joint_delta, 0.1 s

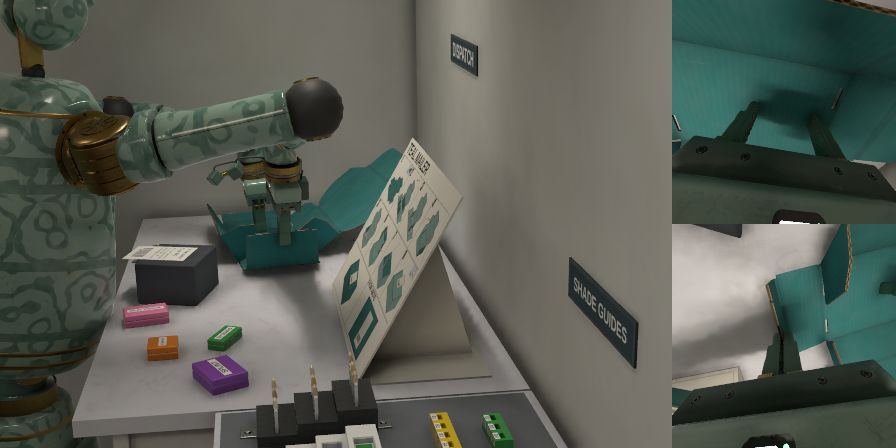R joints 119 48 -117 118 -107 74 -103, 458 -185 74, 9 15 -98, 50 85 18, 2. L joints 93 10 -92 69 112 -97 55, 574 32 15, 5 -3 -100, 55 83 0, 69. Torso joints 271. Base. Camera -697 -1597 610, 65 71 -27, 73 -68 -3

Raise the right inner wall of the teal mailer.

R513490506491513518490498 L489496495496486510494501 T499 B500500500
